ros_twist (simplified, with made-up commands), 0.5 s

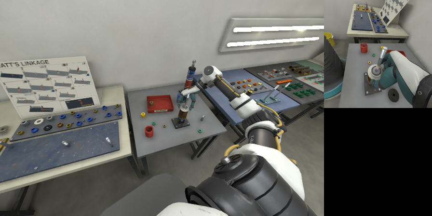R 402 -424 160, -30 29 -91, 70 71 0, 33, tips 14 13 124, 15 78 125, 6 44 66, -10 41 58, -21 40 53. Base. Head -32 43. Camera 105 -50 636, 56 -39 -74, -53 -85 4

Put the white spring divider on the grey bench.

twist: {linear: {x: -0.001, y: 0.000, z: 0.037}, angular: {x: 0.00, y: 0.00, z: 0.00}}
gripper: {position: 0.018}
thumb: {thumb_x: 0.000, thumb_y: 0.000, thumb_z: 0.000}
index: {index_x: 0.000, index_y: 0.000, index_z: 0.000}
middle: {middle_x: 0.001, middle_y: 0.002, middle_z: -0.004}
ring: {ring_x: -0.002, ring_y: 0.004, ring_z: -0.003}
little: {little_x: 0.000, little_y: 0.001, little_z: -0.002}
cmd_vel: {linear: {x: 0.000, y: 0.000}, angular: {z: 0.000}}
head: {pan: 0.00, tilt: 0.00}
